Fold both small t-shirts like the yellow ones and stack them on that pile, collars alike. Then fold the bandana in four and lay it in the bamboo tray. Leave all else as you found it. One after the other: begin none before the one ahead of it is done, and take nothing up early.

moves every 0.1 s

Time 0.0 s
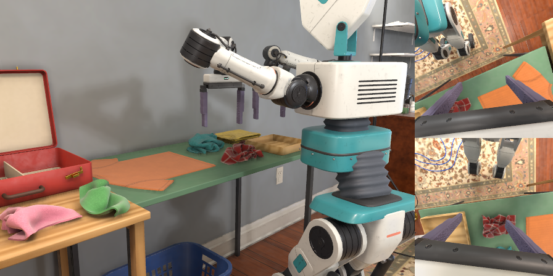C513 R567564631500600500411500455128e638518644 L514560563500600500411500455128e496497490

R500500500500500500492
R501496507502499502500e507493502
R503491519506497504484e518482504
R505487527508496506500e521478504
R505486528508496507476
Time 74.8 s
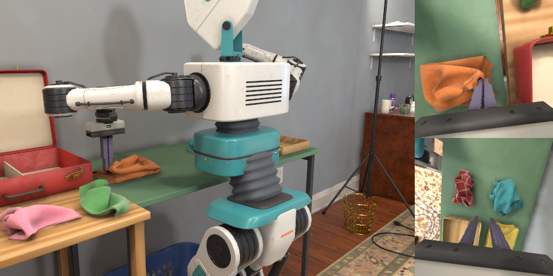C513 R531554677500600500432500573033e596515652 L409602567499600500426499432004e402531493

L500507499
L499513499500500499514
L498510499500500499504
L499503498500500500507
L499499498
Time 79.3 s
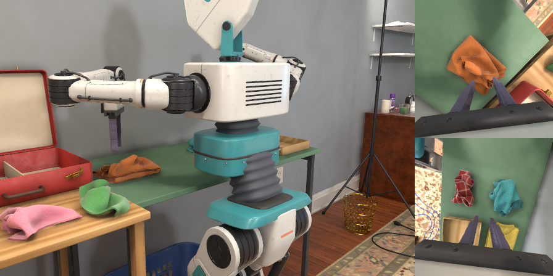C513 R531554677500600500432500573033e596515652 L416584576500600500508500400053e402525502

L498504499500483500500e500498498
L498505499500483500500
L499505499500483500496
L499506499500484500500
L499506500500484500497
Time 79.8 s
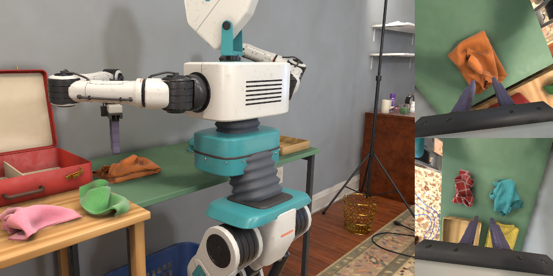C513 R531554677500600500432500573033e596514652 L415587575500600500539500408049e402525502

L499506500500483500500
L500507499500483500500
L500507499500483500500
L499508500501484500500
L499512500501490500500
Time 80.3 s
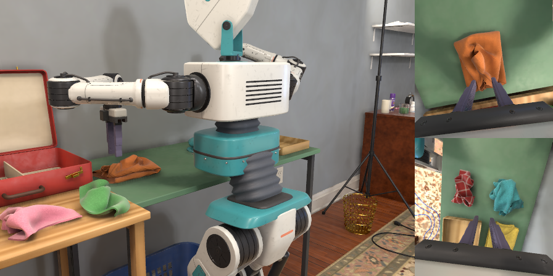C513 R531554677500600500432500573033e596514652 L415591575500600500566500425046e402527501

L500516500500497500497
L501521500500500500497
L500523500500500500497
L500515499500500500497
hold
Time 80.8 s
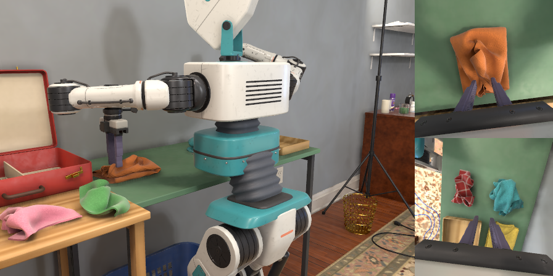C513 R531554677500600500432500573033e596514652 L415601575500600500569500427043e402531501

L500500500
hold
hold
hold
L500500500500500500492
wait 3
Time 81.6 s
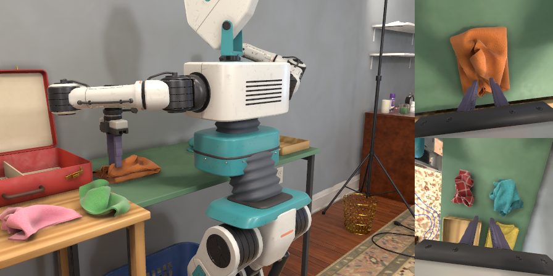C513 R531554677500600500432500573033e596514652 L415601575500600500568500427035e402531501

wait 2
L501500500500500500490
L501500500500500500490
L500500500
hold
L500500500500500500490
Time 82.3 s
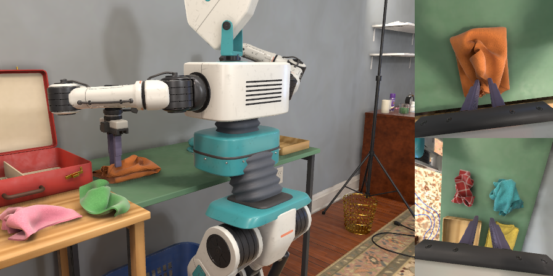C513 R531554677500600500432500573033e596514652 L415601575500600500568500427025e402531501

L500500500500500500490
L500500500500500500503
hold
L500500500500500500491
hold
hold
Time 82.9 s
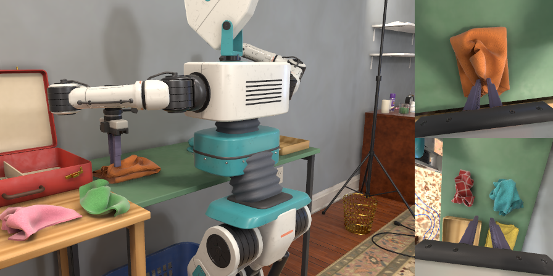C513 R531554677500600500432500573033e596514652 L415601575500600500568500427018e402531501

hold
hold
hold
L500500500500500500495
hold
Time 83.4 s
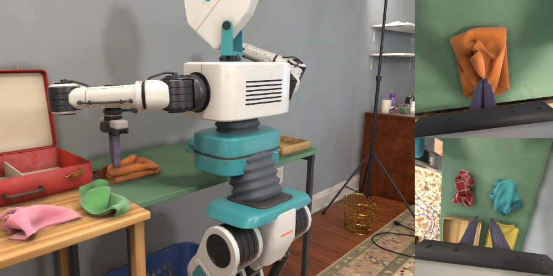C513 R531554677500600500432500573033e596514652 L415601575500600500568500427003e402531501

hold
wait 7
L501493498501500501500
L502486496502500502500
L503485494502500502500
L504488493502501502500
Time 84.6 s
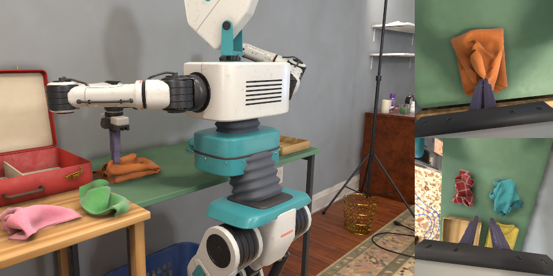C513 R531554677500600500432500573033e596514652 L416596573497600503568504427003e402529498

L504491492
L504494490502500502500
L504497489503500502500
L504499488503500503500
L505501486503500503500e502498483
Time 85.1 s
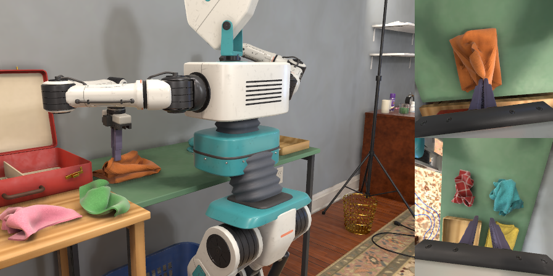C513 R531554677500600500432500573033e596514652 L418593568494600507567509427003e402528491

L505502484503500502500e503497480
L505503482503500503500
L505503483503500503500
L503502489
L501501496
